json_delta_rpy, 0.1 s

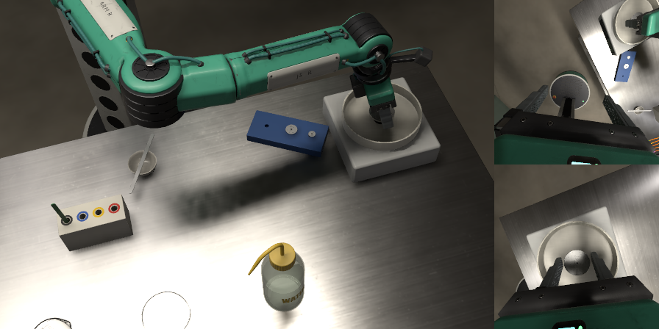R 722 -191 95, 22 13 -97, 51 -86 0, 56. L 501 -10 317, 0 0 -100, 0 -100 0, 110. Camera 863 -990 1097, -28 48 -83, 91 42 -6

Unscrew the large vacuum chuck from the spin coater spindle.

{"right": {"position": {"x": -0.4, "y": 0.3, "z": -0.2}, "rotation": {"roll": 0.0, "pitch": 0.1, "yaw": -11.6}, "grip": 0.58}}
